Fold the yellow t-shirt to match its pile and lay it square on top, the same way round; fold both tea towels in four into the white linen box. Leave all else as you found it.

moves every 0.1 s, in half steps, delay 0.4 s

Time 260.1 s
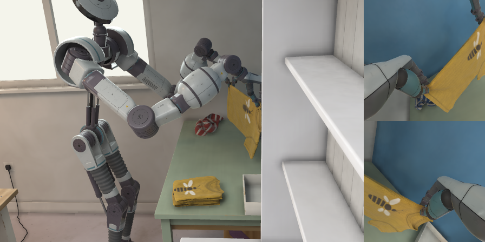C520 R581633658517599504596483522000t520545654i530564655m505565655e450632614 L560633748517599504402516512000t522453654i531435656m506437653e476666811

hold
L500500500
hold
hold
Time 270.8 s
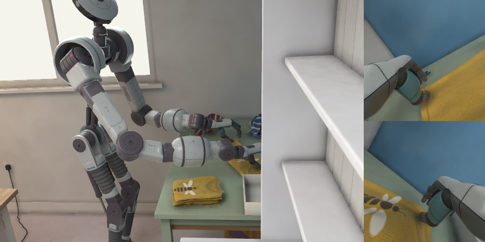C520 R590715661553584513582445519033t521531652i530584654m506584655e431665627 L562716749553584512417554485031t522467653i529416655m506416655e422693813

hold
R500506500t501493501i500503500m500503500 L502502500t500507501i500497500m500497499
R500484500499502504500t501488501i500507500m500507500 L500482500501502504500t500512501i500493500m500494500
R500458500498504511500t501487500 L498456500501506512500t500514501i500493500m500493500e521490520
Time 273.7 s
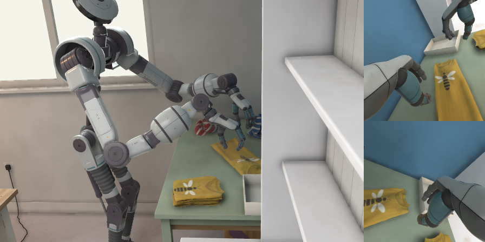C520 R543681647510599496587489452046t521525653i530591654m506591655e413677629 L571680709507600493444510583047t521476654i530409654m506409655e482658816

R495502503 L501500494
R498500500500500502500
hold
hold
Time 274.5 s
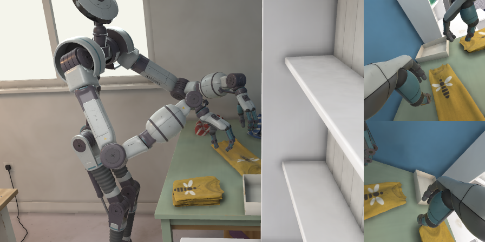C520 R535681647506600496582493443046t521525653i530591654m506591655e411678631 L573679702503600494457507590047t521476654i530409654m506409655e487655809

B526471500
B524472500
B519478500
B512486500
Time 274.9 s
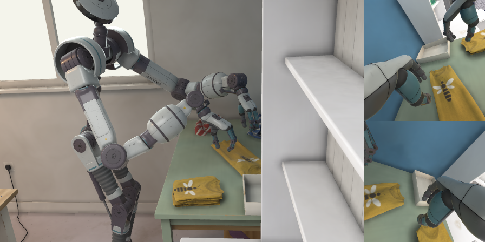C520 R538681641506600496582492443046t521525653i530591654m506591655e415678622 L576679695504600493457508590047t521476654i530409654m506409655e492655800

B505494500
hold
hold
hold
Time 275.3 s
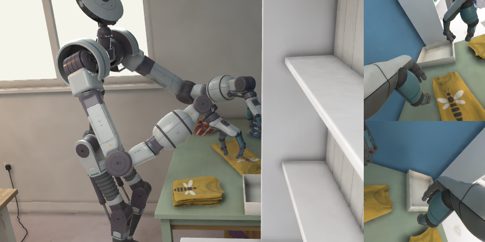C520 R545682626506600497582493443046t521525653i530591654m506591655e421678610 L583680681503600494457507590047t521476654i530409654m506409655e497655788

hold
L502502498500502500500
hold
hold
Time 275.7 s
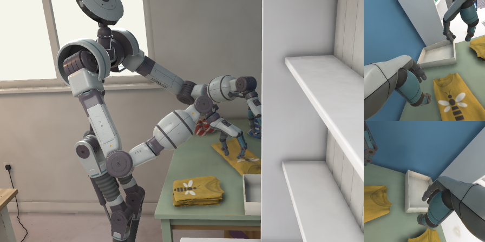C520 R545681627506600496582493443046t521525653i530591654m506591655e421678610 L583679681503600494457507590047t521476654i530409654m506409655e497655788

hold
hold
R503500503 L502500498
R511502520500502500500 L503502487500508500500
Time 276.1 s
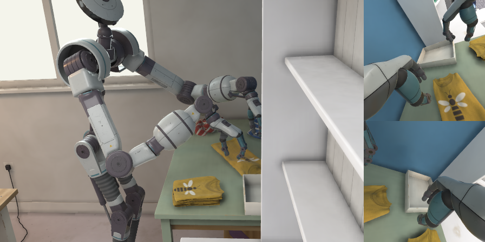C520 R545681626506600496582493443046t521525653i530591654m506591655e421678610 L583679681503600494458507590047t521476654i530409654m506409655e497655788

R521502540500506502500 L506502474502516500500
R532506558502510502500 L510508461502522502500
R537510565502512502500 L512514454502526502500
R540520569503512503500 L512522454504530501500
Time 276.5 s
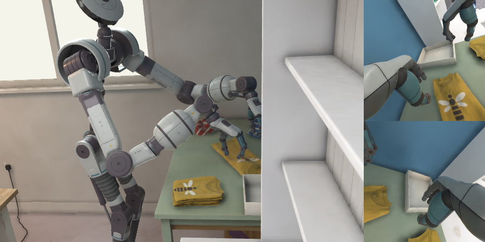C520 R546681627506600496582493443046t521525653i530591654m506591655e422678611 L584679681503600494458507590047t521476654i530409654m506409655e498654787

R538524567501512504500e548498557 L510526455504532501500
R533530562503512503500e540494542 L509534459502532502500
R528534551502514502500e535486519 L509540465502532500500
R523540540502514502500e526490515 L506544472504532499500
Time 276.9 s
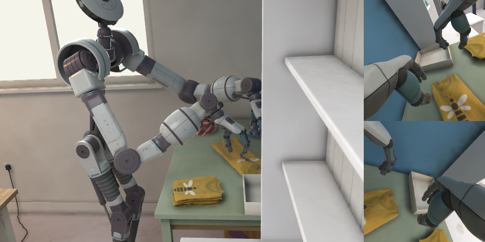C520 R552683639505600497577495437046t521525653i530591654m506591655e432679623 L585682673502600495474505596047t521476654i530409654m506409655e503650777

R519542529502514502500e517498523 L505546476504532499500
R508554519502510502500 L501556485504528501500
R504558509502508502500 L501562494502520502500
R503562503 L500564498502510500500
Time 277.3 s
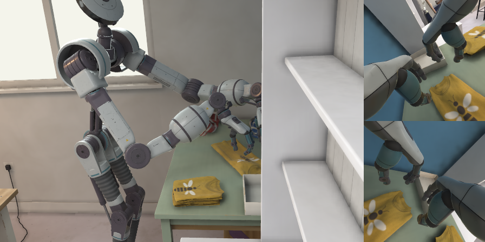C520 R559690651502600499571498429046t521525653i530591654m506591655e440677630 L587689665501600498498502600047t521476654i530409654m506409655e507645764

R500562502 L500564498500504500500
R498556500 L500556500
R500542500 L500542500
R500524500 L500522500
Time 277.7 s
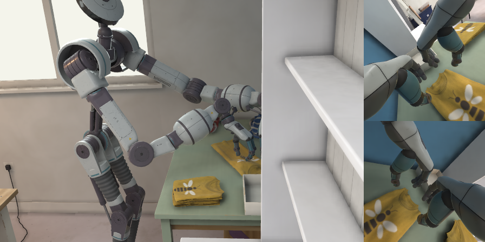C520 R561701654500600500565500424046t521525653i530591654m506591655e439679634 L588701662499600500515500599047t521476654i530409654m506409655e507643754

L500508502
hold
hold
hold
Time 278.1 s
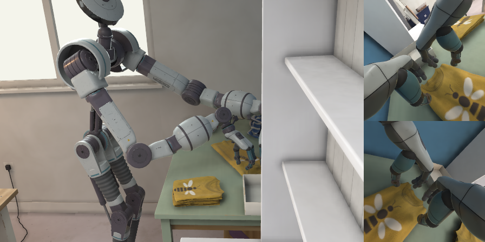C520 R561712654500600500565500424046t521525653i530591654m506591655e437681636 L588712662499600500516500599047t521476654i530409654m506409655e506645751

hold
R500508502 L500508500
R499516504 L498516502
R499520506e498500500 L497520503
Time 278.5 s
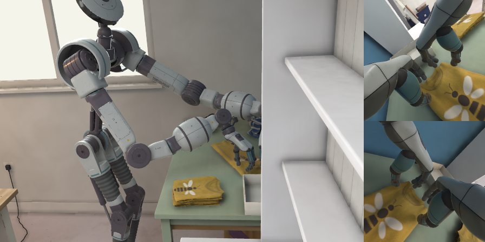C520 R561712655500600500565500424046t521525653i530591654m506591655e436681636 L588712662500600500516500599047t521476654i530409654m506409655e506645751

R501516504 L498514502500500498500
L500506500
hold
hold
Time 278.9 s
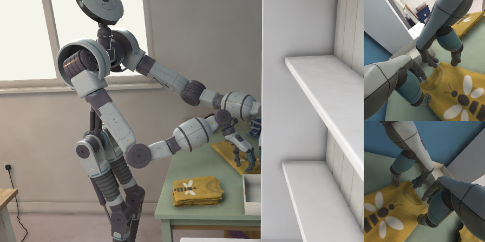C520 R561714655500600500565500424046t521525653i530591654m506591655e436681636 L587715663499600500516500599047t521476654i530409654m506409655e506646751

hold
hold
R500502500 L500502500
R500504500 L500504500
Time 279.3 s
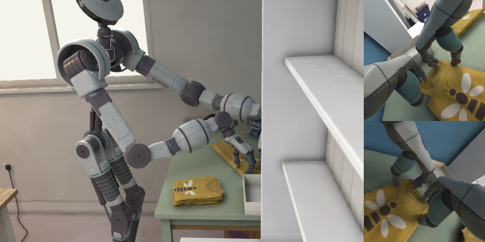C520 R561716655500600500565500424046t521525653i530591654m506591655e436681636 L587716663500600500516500599047t521476654i530409654m506409655e505646751

R500506500 L500506500
R500506500 L500506500
R500506500 L500506500
R500506500 L500506500
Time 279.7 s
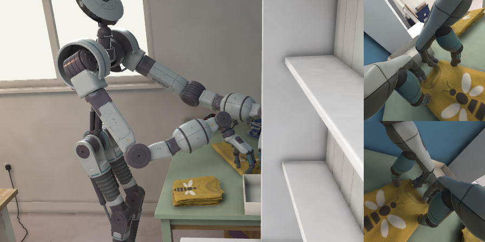C520 R561716655500600500565500424046t521525653i530591654m506591655e436681636 L587716663500600500516500599047t521476654i530409654m506409655e505646751

R500508500 L500508500
R500508500 L500508500
R500508500 L502506500
R500506500 L502506500t500499499
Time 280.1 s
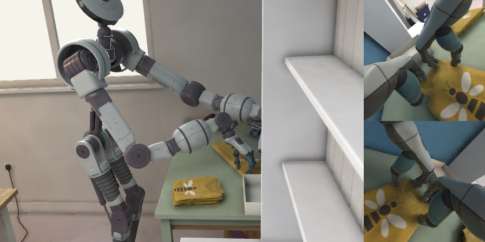C520 R561717655500600500565500424046t521525653i530591654m506591655e435682636 L587717663500600500516500599047t521476654i530409654m506409655e505646750

R500506500 L500508500
R500508500
R500508500
hold
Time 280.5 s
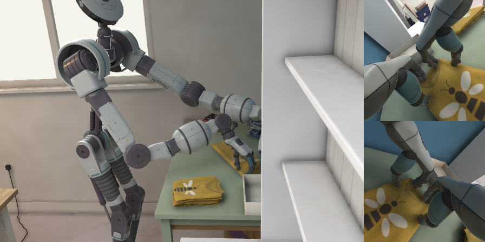C520 R561719655500600500565500424046t521525653i530591654m506591655e435682636 L588719663500600500516500599046t522476653i530409654m506409655e505646749

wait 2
Rt500503500i500497500m500496500 Lt500497500i500503500m500503500
Rt500505500i500495500m500494500 Lt500496501i500505500m500505500
Lm500505500
Rt500505500i500495500m500494500 Lt500495500i500505500m500505500
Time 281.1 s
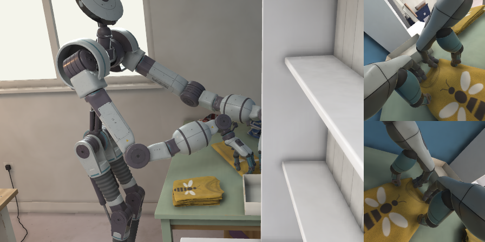C520 R561719656500600501565500424045t522525653i530591654m506591655e435682637 L587719663501600500516499599047t521476653i530409654m506409654e505646749

Rt500505500i500495500m500494500 Lt500494500i500505500m500505500
Rt500505500i500495500m500494500 Lt501494500i500505500m500505500
R502506498t500506500i500495500m500494500 Lt501494500i500505500m500505500
Rt500506500i500495500m500494500 Lt500493500i500505500m500505500
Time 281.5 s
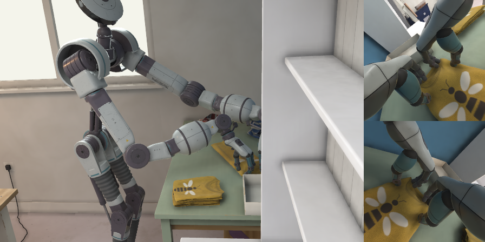C520 R561719656500600501565501424036t522528653i530586655m506585655e435682637 L587719663501600501516499599040t521474654i530414655m506414654e505646749

Rt500506500i500495500m500494500 Lt500493499i500505500m500505500
Rt500507500i500495500m500494500 Lt500493499i500505500m500505500
Rt500507499i500495500m500494499 L502506498t500493499i500505500m500505500
Rt500508499i500495500m500494499 Li500505500m500505500
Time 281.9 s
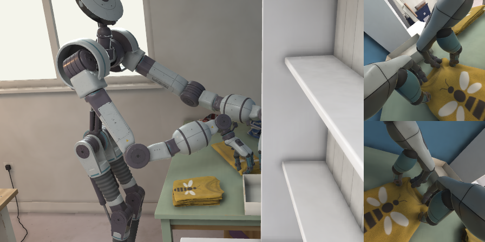C520 R561719656500600501565501424025t521533654i530579655m506577655e435682637 L587719663501600501516499599029t521470654i530421655m506420655e505646749

Rt500507500i500494500m500494500 Lt500495500i500505500m500506500
Ri500494500m500495500 L502506500t500495500i500505500m500506500
Rt500506500i500494500m500495500 Lt500495500i500506500m500506500
Rt500502499i500493499m500494499 L500508500t500494500i500506500m500506500
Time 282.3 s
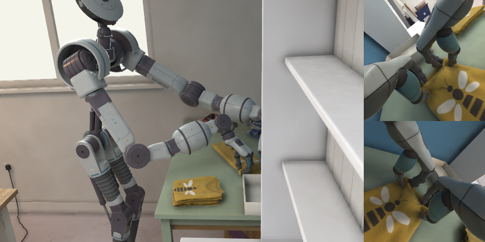C520 R561719656500600501565500424012t521539653i530574655m506570654e435682637 L587719663501600500516499599017t521464653i530427655m506426655e505646749

Ri500492499m500494499 Lt500493499i500506499m500506499
Ri500492499 Lt500498499i500507499m500507499
R500506498t501514497i499493497m500496498 Lt501488497i500508498m500505498
Rt502526492i499486494m501493496 Lt502476493i499514494m500508496
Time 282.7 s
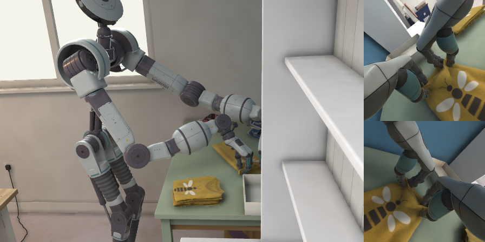C520 R561719656500600501565500424005t521541654i530568656m506565656e435682637 L587719663501600500516500599008t521461654i530433655m506433656e505646749

Rt504537486i498481490m501489493 Lt504465487i499520490m501511493
R500508500t504537486i499481491m501488494 L502506502m501511494
hold
L502508500
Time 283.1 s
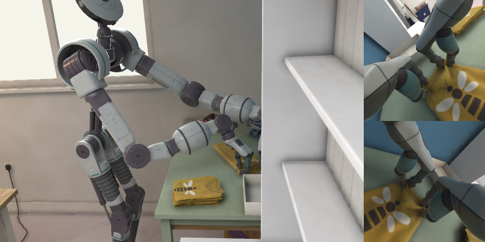C520 R561719655500600500565500424002t522541654i530562655m506563655e435682636 L587719663501600500516500599002t521459654i530437655m506436655e505646749

Rt505535486
Li501522490
hold
hold
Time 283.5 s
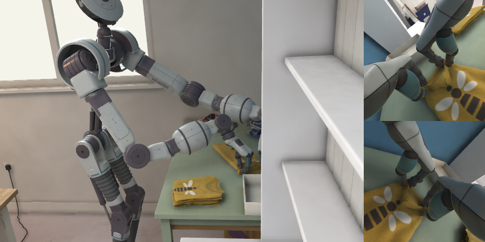C520 R561719656501600500565500424000t519543654i525565655m505563655e435682637 L587719663500600500516500599001t520457653i527436655m505436655e505646749

hold
R499508496
hold
hold
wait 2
